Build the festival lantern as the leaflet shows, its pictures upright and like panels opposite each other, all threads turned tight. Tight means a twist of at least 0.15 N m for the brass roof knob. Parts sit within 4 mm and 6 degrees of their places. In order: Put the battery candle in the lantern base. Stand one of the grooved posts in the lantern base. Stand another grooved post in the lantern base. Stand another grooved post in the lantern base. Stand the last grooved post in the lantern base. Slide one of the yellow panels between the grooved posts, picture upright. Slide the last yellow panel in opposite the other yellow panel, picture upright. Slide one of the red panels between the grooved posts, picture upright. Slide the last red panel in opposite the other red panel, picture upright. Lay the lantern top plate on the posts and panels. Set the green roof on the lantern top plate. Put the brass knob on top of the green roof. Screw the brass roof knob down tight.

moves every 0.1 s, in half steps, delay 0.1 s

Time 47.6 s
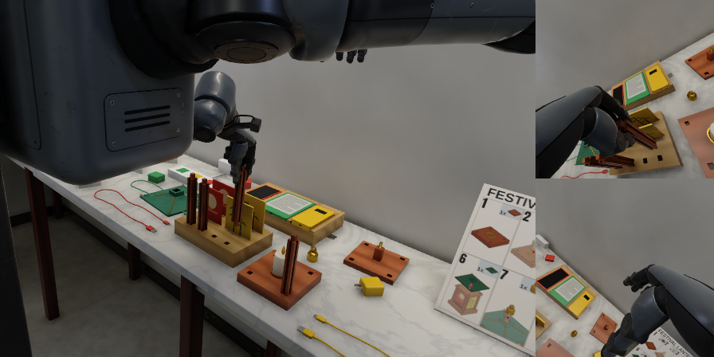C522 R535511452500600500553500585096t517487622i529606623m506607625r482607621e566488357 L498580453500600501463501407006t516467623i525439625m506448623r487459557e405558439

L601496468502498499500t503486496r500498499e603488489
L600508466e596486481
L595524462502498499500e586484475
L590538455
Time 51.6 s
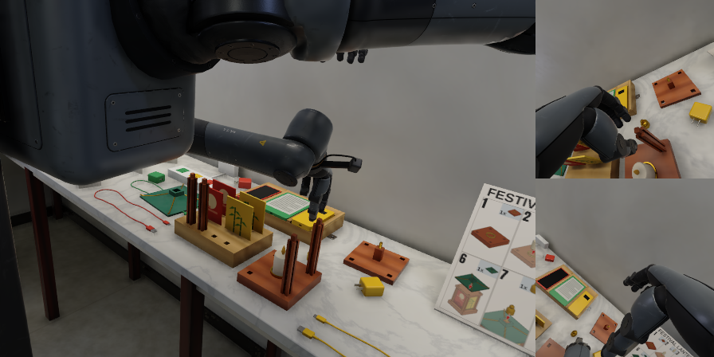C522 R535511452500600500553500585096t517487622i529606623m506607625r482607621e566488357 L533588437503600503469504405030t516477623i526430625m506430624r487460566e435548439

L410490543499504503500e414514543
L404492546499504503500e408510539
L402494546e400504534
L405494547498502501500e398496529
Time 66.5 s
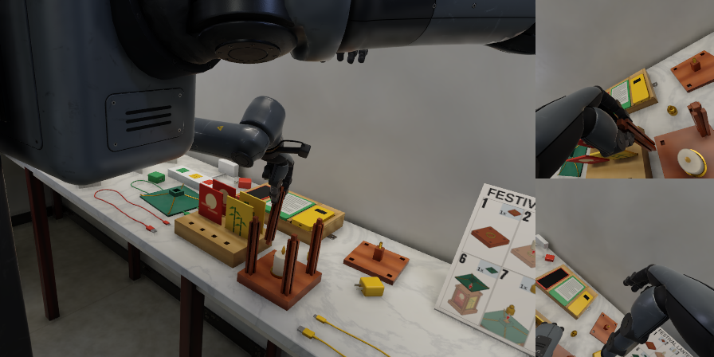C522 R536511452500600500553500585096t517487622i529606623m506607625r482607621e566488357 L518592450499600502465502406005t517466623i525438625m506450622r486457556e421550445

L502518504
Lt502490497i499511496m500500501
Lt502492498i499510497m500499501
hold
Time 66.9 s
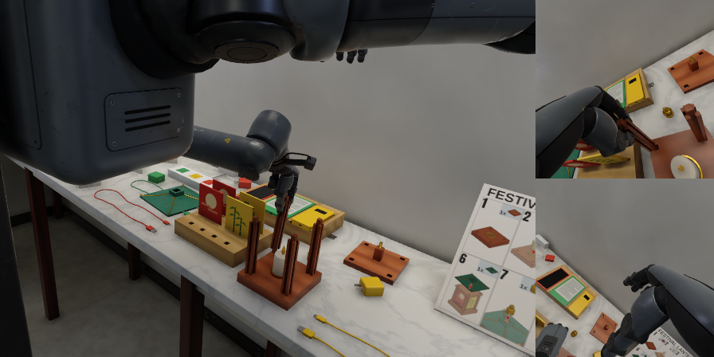C522 R535510452500600500553500585096t517487622i529606623m506607625r482607621e566488357 L518595450500600502465502406005t517466623i525438625m506450623r486457556e421550445

hold
L495500498502502495500
L492500497502506487500
L492504497
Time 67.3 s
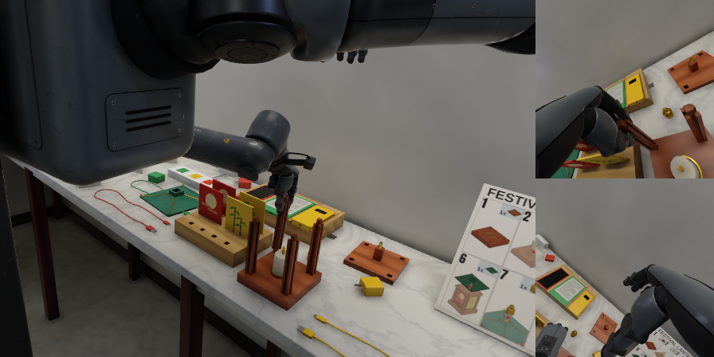C522 R536511452500600500553500585096t517487622i529606623m506607625r482607621e566488357 L518596450503600503464503407006t517467623i525439625m506449623r486457556e418551445

L496508497
L500514500
L502518499
L502520499
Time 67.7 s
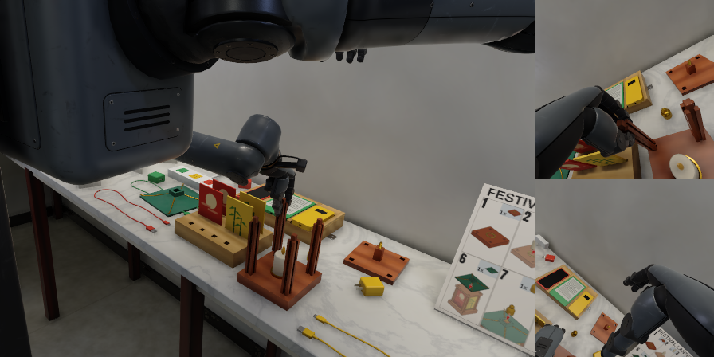C522 R535511452500600500553500585096t517487622i529606623m506607625r482607621e566488357 L517598450505600503463505407006t517467623i525439625m506449623r486457556e417551445

L500520500
L498512501
Lt502490497
L500506500500500500500t502489496i499511496m500501499
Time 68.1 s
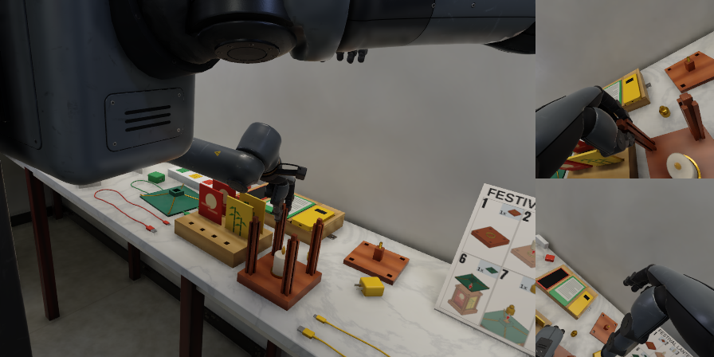C522 R535510452500600500553500585096t517487622i529606623m506607625r482607621e566488357 L518600450506600503462505407006t517466623i525439625m506449623r486457556e417552444

L500506500t503487496i499512496m500502499
Lt502490497i499509497
Lt501497499i500503499m500500501
Lt500501500i500499500m500499500
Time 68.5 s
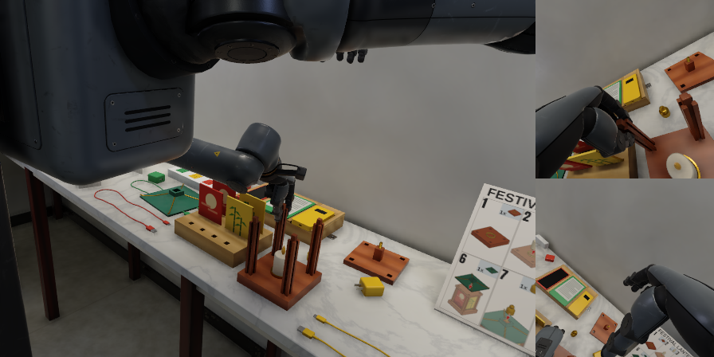C522 R535511452500600500553500585096t517487622i529606623m506607625r482607621e566488357 L518601450506600503462505407006t517466623i525438625m506450623r486457556e417552444

L498504501500498500500t500501500i500499500m500498500
Lt500502500i500498500m500497500
L500500500500498500500t500502500i500498500m500496500
Lt500506501i501495500m500492501r500501502
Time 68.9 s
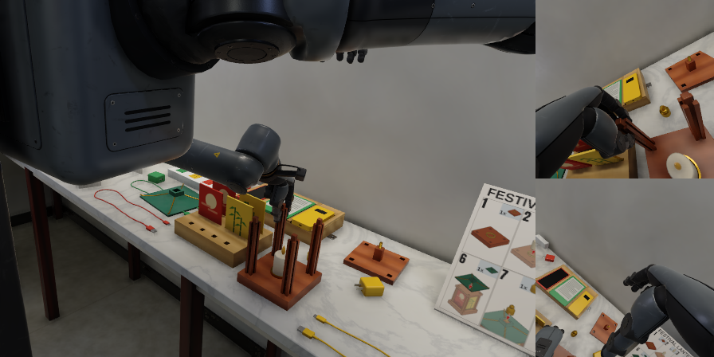C522 R535511452500600500553500585096t517487622i529606623m506607625r482607621e566488357 L518601450506600503464505407011t516469623i525436625m506447623r486457556e417552444

L500488500t500507500i501494499m500486501r500501505
L500476500t500505500i500496499m500488501r500502506
L500460500m500492501r500502506e504488512
L500450500r500501505e506486515
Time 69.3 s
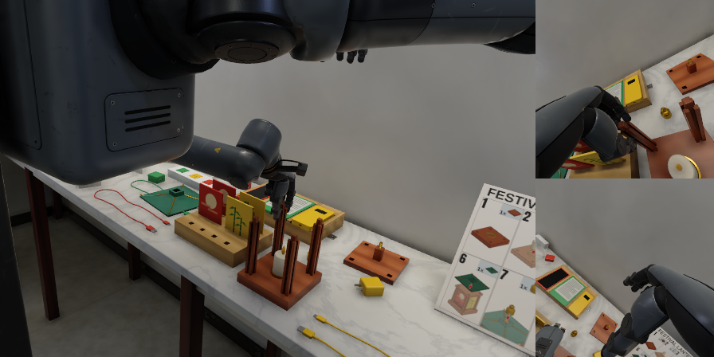C522 R535510452500600500553500585096t517487622i529606623m506607625r482607621e566488357 L518596450506600504464505407026t516475623i526431624m506433624r487460563e417551445

L496456502498502501500r500500504
L489468506499506503500
L476480515499510503500i500501500
L458492524499516503500
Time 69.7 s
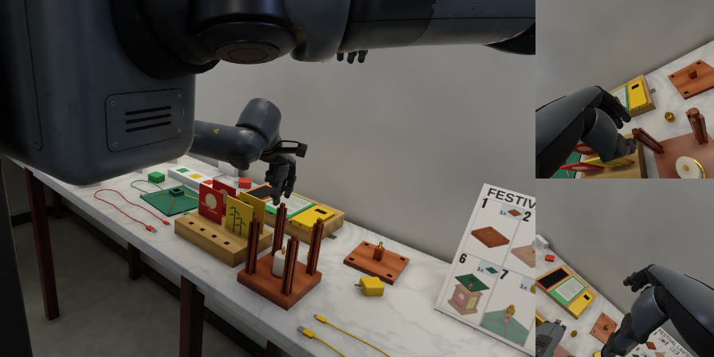C522 R535511452500600500553500585096t517487622i529606623m506607625r482607621e566488357 L515589452505600503460504409027t516475623i526431624m506432625r487460566e414549448

L442508535497522504500
L431518541497526506500e413476527
L432518542498526505500e415470527
L439516539497522504500e424472519
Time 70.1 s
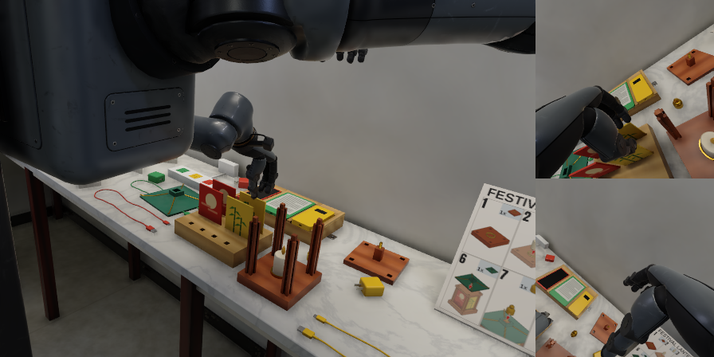C522 R535510452500600500553500585096t517487622i529606623m506607625r482607621e566488357 L501591460502600501444502417027t516475623i525432624m506432625r487460566e396545454

L458510527497516504500
L474504516499510503500
L489500506
L496500502
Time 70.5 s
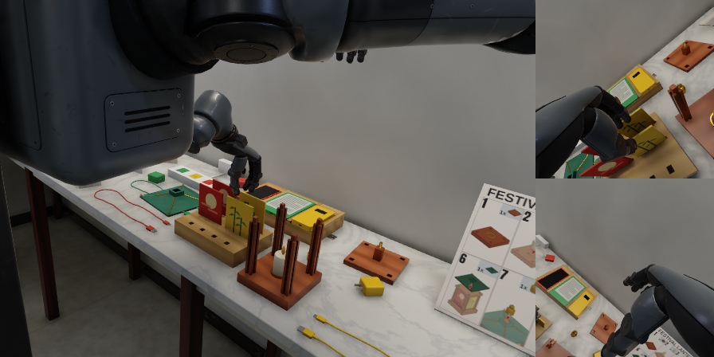C522 R535510452500600500553500585096t517487622i529606623m506607625r482607621e566488357 L494592464500600500437500423027t516475623i525432624m506432625r487460566e388541455

hold
hold
L500510500t501498500i500501500m500503500
L501524502t501499500i500499500m500501500
L499538503t501494499i500502500m500503499r500500499
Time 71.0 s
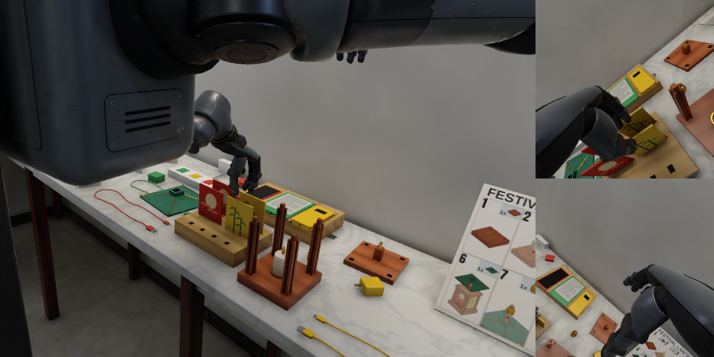C522 R535511452500600500553500585096t517487622i529606623m506607625r482607621e566488357 L494594464500600500437500422025t517474623i525432624m506433625r487460566e388542455

L498548501t500500501i500500501m500501500r500500501
L499542498t500496500i500502500m500503500r500500499
L499528498t500501500i500501500m500500501r500500501
L500514500t500496499i500503499m500502499r500500499
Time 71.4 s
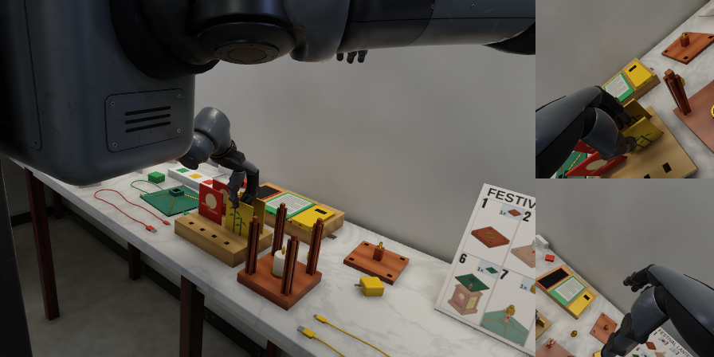C522 R535511452500600500553500585096t517487622i529606623m506607625r482607621e566488357 L494603464500600500437500422021t517472623i525433625m506436624r487460566e388545452

L500504500t500501500i500501500m500499500r500500501
hold
hold
Lt500497500i500504500m500504500
Lm500505500
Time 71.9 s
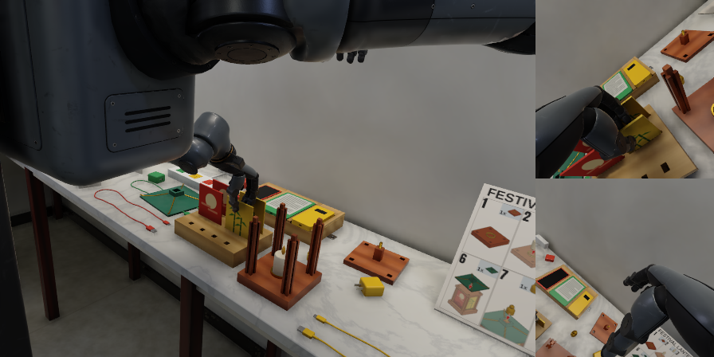C522 R535511452500600500553500585096t517487622i529606623m506607625r482607621e566488357 L494604464500600500437500422020t517472623i525434624m506435624r487460567e388545452

Li500504500m500505500
Lt500497500i500504500m500505500
Lt500498501i500504500m500505500
Lt500498501i500505500m500505500
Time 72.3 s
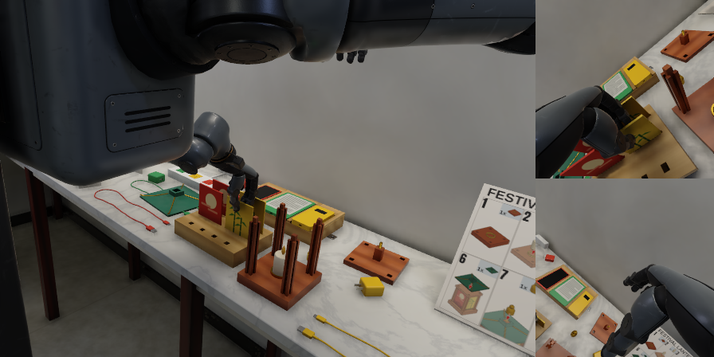C522 R535511452500600500553500585096t517487622i529606623m506607625r482607621e566488357 L494604464500600500437500422010t517468623i525440625m506442625r487460567e388545452

Lt500496500i500505500m500505500
Lt500495500i500505500m500505500
Lt500495500i500505500
Lt500497499i500501499m500502499
